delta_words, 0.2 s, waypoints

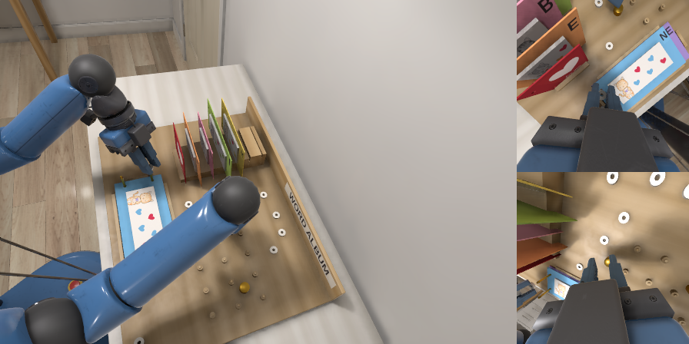R 4 636 312, -10 93 34, 72 31 -63, 25. L -165 603 407, 35 91 -20, -49 0 -87, 16. Base. Camera 692, 12 82 56, 99 -14 0

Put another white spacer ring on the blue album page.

R right 16 down 4 away 23 tipnear 7 ccw 1 tipright 10 L right 0 close 16 B500500500
